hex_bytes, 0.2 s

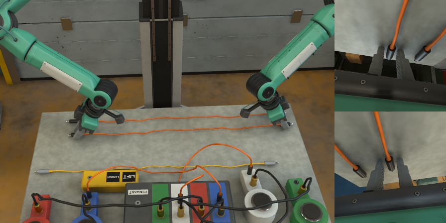R -306 1092 919, -53 85 -4, 7 0 -100, 24. L 401 1092 963, 53 85 3, -6 0 100, 22. Base. Camera 1108, 0 73 68, 100 0 0

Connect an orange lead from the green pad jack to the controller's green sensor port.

800800800800800800FFF8037FF8048047F87FAFFE800800800
